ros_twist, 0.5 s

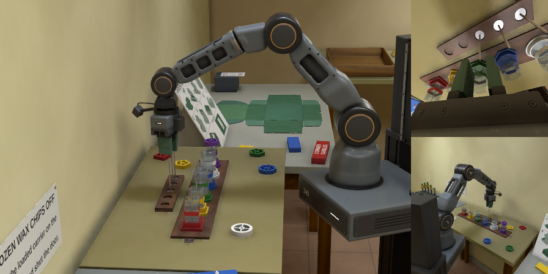R 539 -183 139, 0 0 -100, -64 -77 0, 22. Base. Camera 955 1569 758, -27 -91 -31, -95 30 -3

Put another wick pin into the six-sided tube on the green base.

twist: {linear: {x: 0.000, y: -0.002, z: -0.066}, angular: {x: 0.00, y: 0.00, z: 0.00}}
gripper: {position: 0.022}
cmd_vel: {linear: {x: 0.000, y: 0.000}, angular: {z: 0.000}}
